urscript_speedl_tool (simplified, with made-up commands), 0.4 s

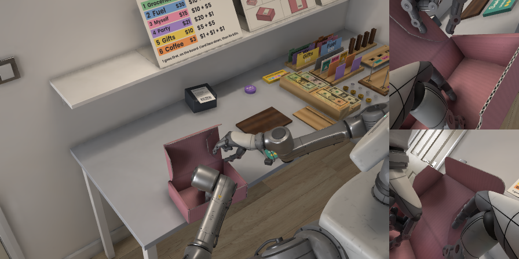R 69 1074 1153, -55 82 15, -79 -57 22, 20, tips 15 27 135, 16 78 136, 7 48 80, -11 43 72. L 13 1179 1055, 0 100 0, 5 0 -100, 18, tips 15 -27 134, 16 -75 136, 7 -47 80, -11 -43 71. Base. Camera 1198, -2 63 77, 100 3 0

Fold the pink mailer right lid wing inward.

right: speedl(in_tool([-0.008, -0.062, -0.053, 0.01, 0.37, -0.54]), a=5)
right: rq_move(207)
right: set_thumb([0.000, 0.000, 0.000])
right: set_index([-0.001, -0.004, 0.002])
right: set_middle([0.000, 0.000, 0.000])
right: set_ring([0.000, 0.000, 0.000])
left: speedl(in_tool([0.000, 0.000, 0.000, 0.00, 0.00, 0.00]), a=5)
left: rq_move(140)
left: set_thumb([0.000, 0.000, 0.000])
left: set_index([0.001, -0.003, 0.000])
left: set_middle([0.000, 0.000, 0.000])
left: set_ring([0.000, 0.000, 0.000])
set_base([0.000, 0.000, 0.000])
